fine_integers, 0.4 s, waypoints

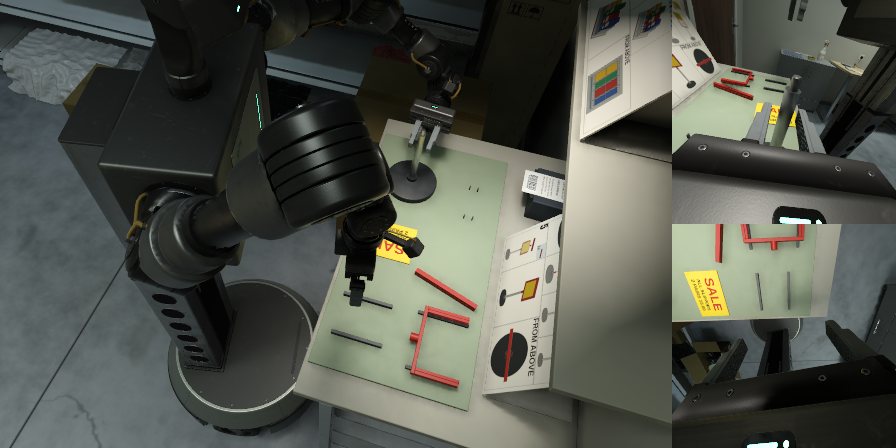R 351 -163 1160, 0 0 -100, 0 -100 0, 110. L 480 284 1026, -28 -95 -13, -96 28 1, 34. Base. Camera 334 -612 1996, -3 55 -84, 99 10 3
35149,-16275,115965,-31401,2,5,11000,47989,28379,102579,10794,-14291,9397,3446,0,0,0

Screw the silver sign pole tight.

35097,-16337,115975,-31395,1,-9,11000,47765,27845,104771,14359,-19042,6483,3446,-1,0,3
